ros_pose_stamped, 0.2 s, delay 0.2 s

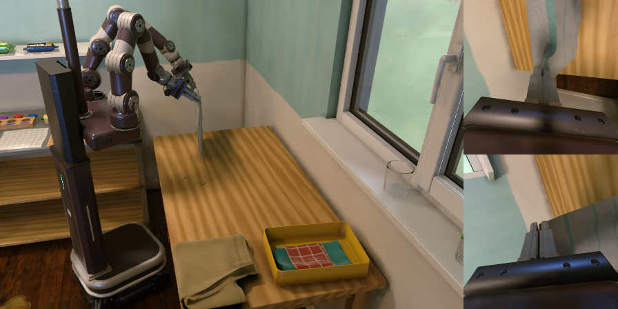R 410 -221 357, 62 -57 -53, -40 35 -84, 6. L 517 -14 344, 41 -35 -84, -60 60 -54, 3. Base. Camera -583 -1749 1074, 54 69 -49, 79 -61 1
right_pose: {position: {x: 0.4103, y: -0.2208, z: 0.3568}, orientation: {x: -0.356, y: 0.800, z: -0.444, w: 0.190}}
right_gripper: {position: 0.0063}
left_pose: {position: {x: 0.5169, y: -0.0140, z: 0.3442}, orientation: {x: -0.371, y: 0.885, z: -0.251, w: 0.124}}
left_gripper: {position: 0.0026}
base: {forward: 0.0000, left: 0.0000, turn_left: 0.000}

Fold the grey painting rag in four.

right_pose: {position: {x: 0.4001, y: -0.2122, z: 0.3633}, orientation: {x: -0.333, y: 0.818, z: -0.438, w: 0.167}}
right_gripper: {position: 0.0066}
left_pose: {position: {x: 0.5045, y: -0.0049, z: 0.3446}, orientation: {x: -0.374, y: 0.890, z: -0.231, w: 0.122}}
left_gripper: {position: 0.0044}
base: {forward: 0.0000, left: 0.0001, turn_left: 0.000}
